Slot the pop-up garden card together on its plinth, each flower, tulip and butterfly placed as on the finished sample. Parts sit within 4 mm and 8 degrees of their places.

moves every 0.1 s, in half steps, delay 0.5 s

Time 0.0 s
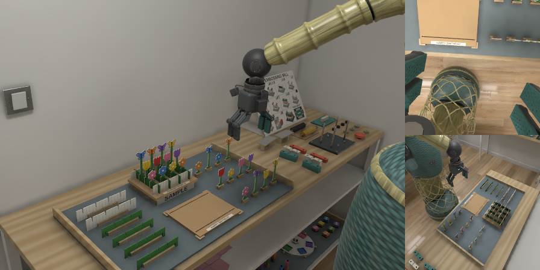C524 R546621522500600500585500553112e648504498

hold
B501500505
B503500517
B506500533
R494502499 B508500548
B510501560
R495500497 B511501566
B512501568
B512501566
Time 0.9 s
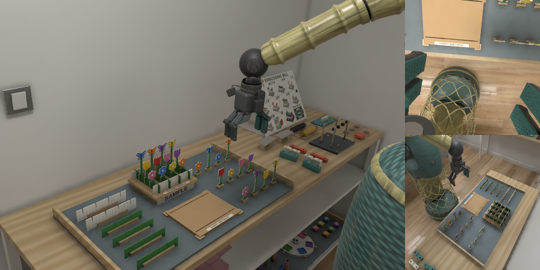C524 R543620521500600500584500555112e645504499

B510501560
B508501549
R504498499 B506500535
R504498501 B504500518
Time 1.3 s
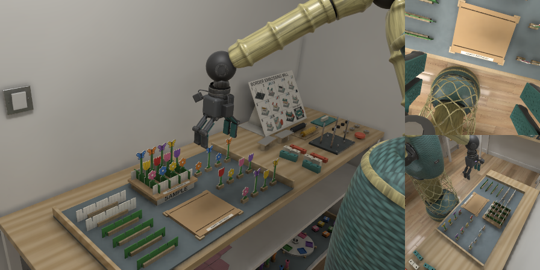C524 R515621505500600500572500570112e623504503

hold
R505498503
hold
hold
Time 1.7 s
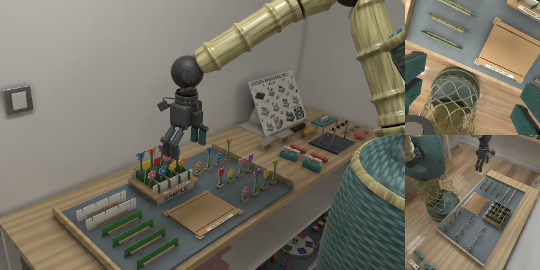C524 R494621488500600500559500581112e600504504

hold
hold
R496498501500502500500
R473496510500510500500
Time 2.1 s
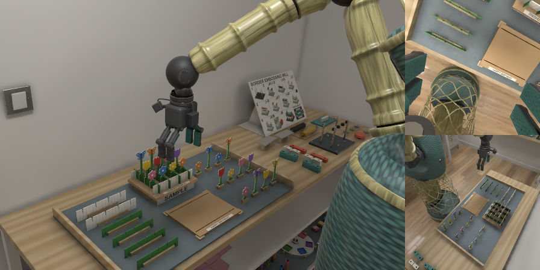C524 R493621487500600500557500582112e596503504

R447496521500520500460
R428498528500528500460
R420500530500532500460e439520484
R420498530500536500460e436524482
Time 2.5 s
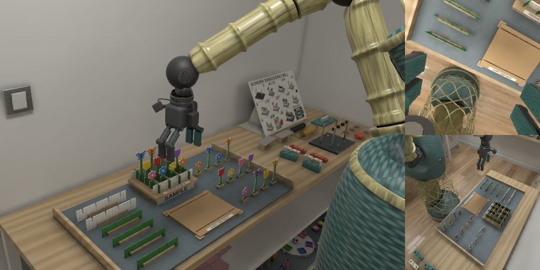C524 R493621487500600500558500582112e596503504

R426500529500536500460e440522480
R430500528502536502460e444522479
R433500525502536502480
R435504525500536502500
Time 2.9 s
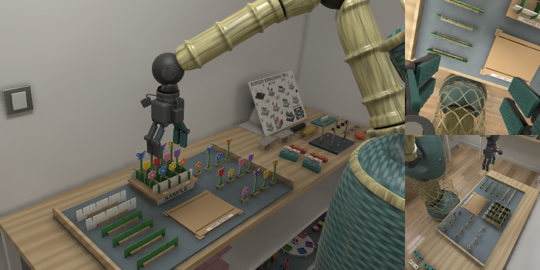C524 R483620491500600500568500573089e588505501

R437510525500536502500
R441522524502536500500
R445530521502536500500
R452540518500536502500
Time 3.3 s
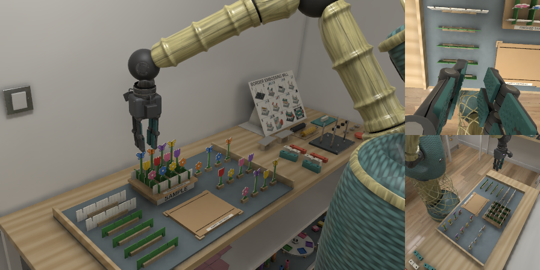C524 R465620498501600500587499550024e575511498

R460548515500536502500e456536493
R468554513500536502500
R471558511502536502500
R475562510502536500500
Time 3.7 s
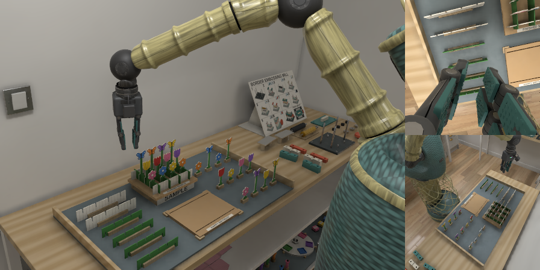C524 R452623503501600500597499525024e563517493

R479562508500536500500
R483566507500536502500
R485568507500536502500
R488568504500536500500e468536493
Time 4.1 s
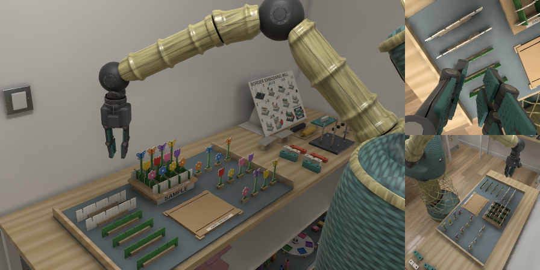C524 R444632506501600499600499501024e552525491

R490572502500536500500e468538493
R492578503502536500500e468538489
R494582503502536502500
R496584501500534502500
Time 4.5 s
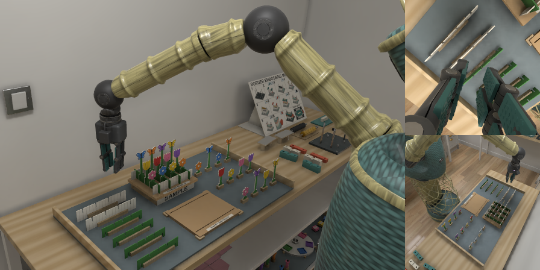C524 R439648508500600500596499471024e544533487

R498580500500530500500
R498566500500520500500
R500548498500512502500
R502526500
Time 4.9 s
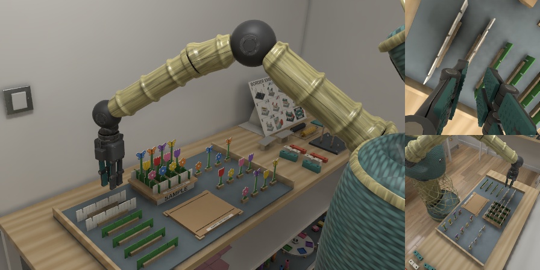C524 R437662509501600500586499449024e536541486

hold
hold
hold
hold
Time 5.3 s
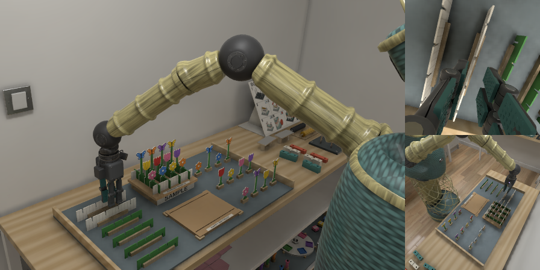C524 R436680509501600499572499431024e530550484

hold
R496522501
R494544501500500500490
R494552501
R498538500
R502520500
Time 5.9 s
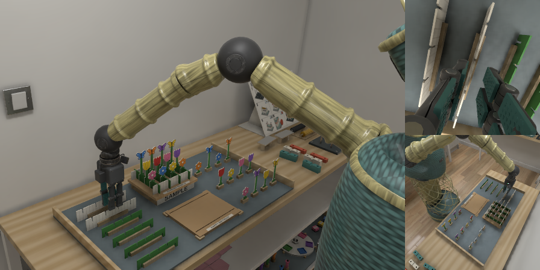C524 R436682509500600500571500430024e529552484

hold
hold
R500500500500500500486
hold
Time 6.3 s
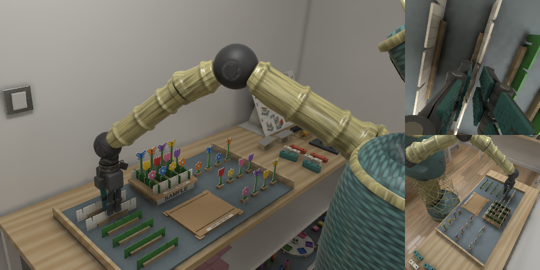C524 R435688510500600500571500430014e526557484

hold
hold
hold
hold
